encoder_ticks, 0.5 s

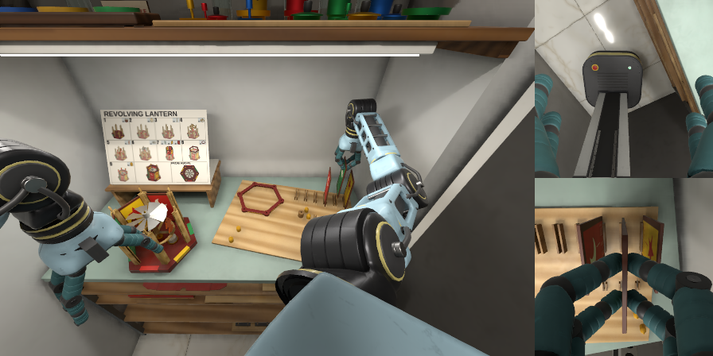R joints 136 118 -100 66 -127 105 -75, 143 -769 1020, -1 -9 -100, -95 -30 3, 0, tips 19 -6 130, 19 7 130, -19 7 131, -19 -6 130. L joints 99 2 -82 84 -82 99 -6, 403 -80 1114, 0 0 -100, 0 -100 0, 112, tips 19 66 131, 19 -66 131, -19 -66 131, -19 66 131. Torso joints 748. Base. Head -60 39. Camera 95 -78 1459, 39 -67 -63, -86 -50 0
3599,3394,916,2796,605,3242,1193,0,19,-6,130,19,7,130,-19,7,131,-19,-6,130,3176,2070,1114,3007,1120,3174,1976,112,19,66,131,19,-66,131,-19,-66,131,-19,66,131,748,0,0,2048,1368,2494

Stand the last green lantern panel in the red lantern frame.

3459,3318,1086,2768,643,3321,1193,0,19,17,116,19,-28,104,-19,-28,103,-19,28,104,3176,2070,1114,3007,1120,3174,1976,112,19,66,131,19,-66,131,-19,-66,131,-19,66,131,748,0,0,2048,1369,2495
